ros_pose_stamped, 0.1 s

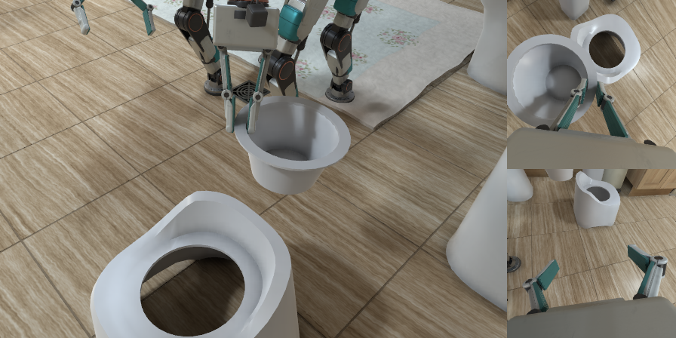R 510 -32 374, 29 70 -65, 95 -13 28, 144. L 555 423 391, 33 25 -91, 67 -74 3, 21. Camera 948 858 823, -51 -53 -68, -72 69 1
right_pose: {position: {x: 0.5099, y: -0.0322, z: 0.3737}, orientation: {x: -0.646, y: -0.639, z: -0.385, w: 0.162}}
right_gripper: {position: 0.1439}
left_pose: {position: {x: 0.5547, y: 0.4230, z: 0.3907}, orientation: {x: -0.912, y: -0.353, z: -0.202, w: 0.059}}
left_gripper: {position: 0.0214}

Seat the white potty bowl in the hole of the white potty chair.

right_pose: {position: {x: 0.5098, y: -0.0322, z: 0.3735}, orientation: {x: -0.646, y: -0.640, z: -0.384, w: 0.162}}
left_pose: {position: {x: 0.6176, y: 0.4221, z: 0.4077}, orientation: {x: -0.923, y: -0.317, z: -0.210, w: 0.049}}
left_gripper: {position: 0.0000}
